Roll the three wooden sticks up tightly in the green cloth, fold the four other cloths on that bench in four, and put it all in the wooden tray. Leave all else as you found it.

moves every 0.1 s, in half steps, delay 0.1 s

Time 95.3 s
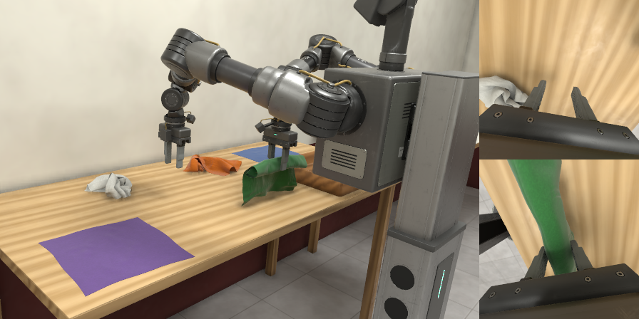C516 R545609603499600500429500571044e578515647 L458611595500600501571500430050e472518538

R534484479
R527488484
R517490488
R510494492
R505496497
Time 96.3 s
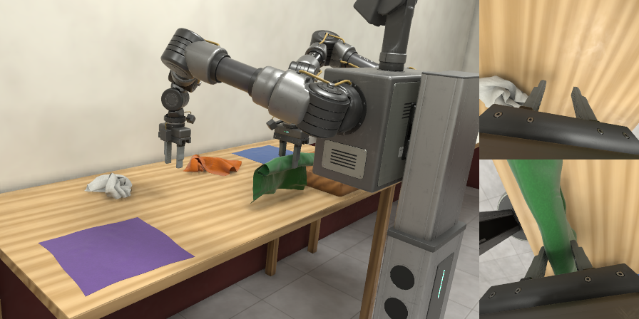C516 R552606598500600500429500570044e579511647 L458611595500600501571500430050e472518538

hold
hold
hold
hold
hold
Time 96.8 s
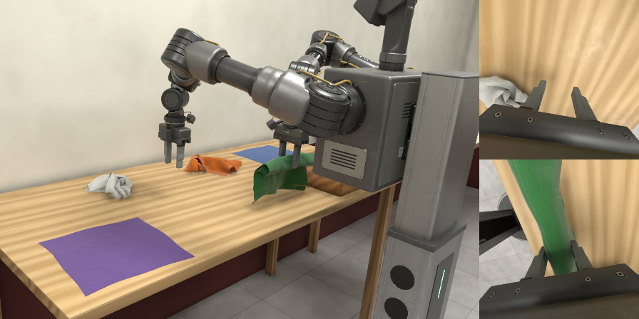C516 R552606598500600500429500571044e579511647 L458611595500600501571500430050e472518538

hold
R498502501
R495504503
R492510508
R488516514
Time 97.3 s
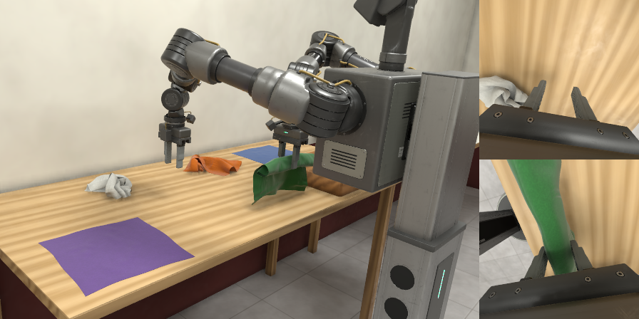C516 R551607599500600500429500571044e579512647 L458611595500600501571500430050e472518538

R486522517
R484526517
R484528517
R485530513
R487532511
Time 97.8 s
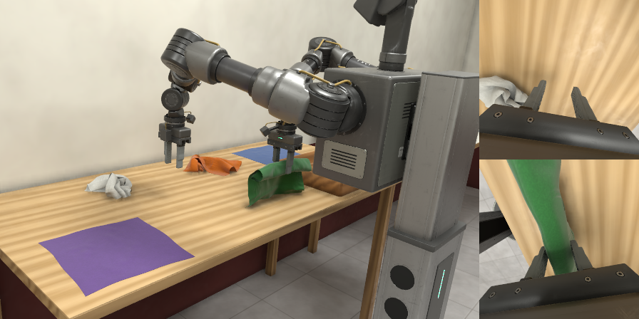C516 R547613603500600500429500571044e578517648 L458611595500600501571500430050e472518538

R489534512502500500500
R489534512
R487532511
R486532513
R486532513
